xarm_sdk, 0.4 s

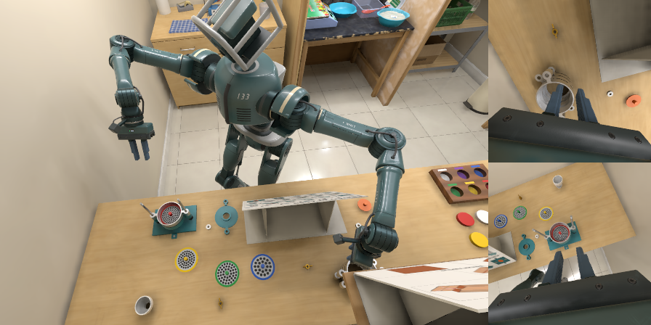R 483 -134 321, 41 30 -86, 60 -80 1, 26. L 277 627 152, -1 -4 -100, -97 -25 2, 26. Base. Camera 615 490 983, -41 -38 -83, -62 79 -6
right.set_servo_cartesian([482.6, -134.4, 320.9, 179.2, -30.3, 37.4])
right.set_gripper_position(204)
left.set_servo_cartesian([277.3, 626.6, 152.1, 178.7, -1.8, -75.2])
left.set_gripper_position(201)
base.move(0.0, 0.0, 0.0)

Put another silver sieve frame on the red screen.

left.set_servo_cartesian([240.9, 677.2, 108.8, 179.0, -0.3, -76.2])
base.move(0.1, -0.2, 0.0)
